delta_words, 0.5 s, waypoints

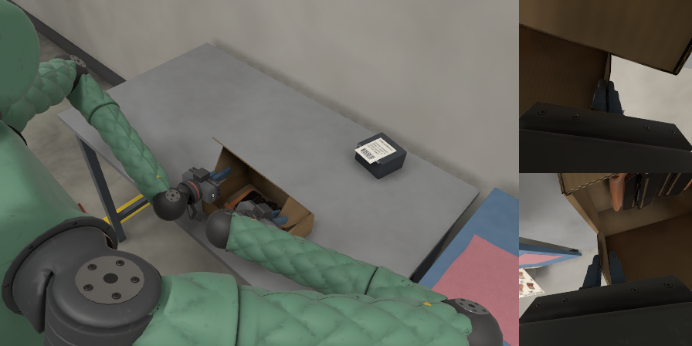R 57 891 709, 62 53 57, -66 -4 75, 16. L -94 914 900, 65 15 74, -75 6 65, 2. Base. Camera 1052, 0 72 70, 100 -1 0

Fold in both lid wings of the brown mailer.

R right 0 close 1 L right 23 away 23 tipaway 0 open 1 B469500500
